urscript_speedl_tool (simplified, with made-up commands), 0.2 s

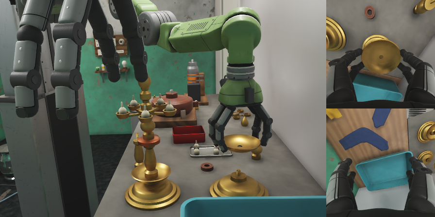R -69 50 288, 0 100 0, 31 0 95, 126, tips 18 -74 147, 18 74 147, -18 74 147, -18 -74 147. L 165 268 645, 0 100 1, 97 0 23, 84, tips 19 51 147, 18 -49 147, -18 -47 147, -18 51 147. Base. Camera 391, -2 27 96, 100 6 0

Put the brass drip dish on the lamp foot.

right: speedl(in_tool([0.000, 0.000, 0.000, 0.00, 0.00, 0.00]), a=5)
right: rq_move(0)
right: set_thumb([0.000, 0.000, 0.000])
right: set_index([0.000, 0.000, 0.000])
right: set_middle([0.000, 0.000, 0.000])
right: set_ring([0.000, 0.000, 0.000])
left: speedl(in_tool([-0.072, -0.048, 0.075, 0.00, 0.01, -0.25]), a=5)
left: rq_move(115)
left: set_thumb([0.000, 0.000, 0.000])
left: set_index([0.000, 0.000, 0.000])
left: set_middle([0.000, 0.000, 0.000])
left: set_ring([0.000, 0.000, 0.000])
set_base([0.000, 0.000, 0.00])
